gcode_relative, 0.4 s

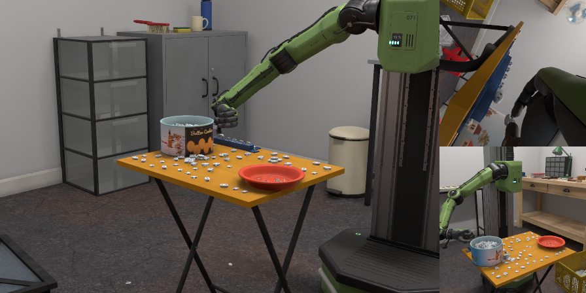R 337 -533 59, 100 4 -5, -4 100 4, 3, tips 17 33 107, 19 58 108, 7 44 67, -10 41 59. Base. Camera 1781 613 444, -77 -60 -24, -62 79 1

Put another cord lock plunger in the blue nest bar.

G91 G1 X0.3 Y0.1 Z-9.6 A0.0 B0.0 C0.0 S0.0
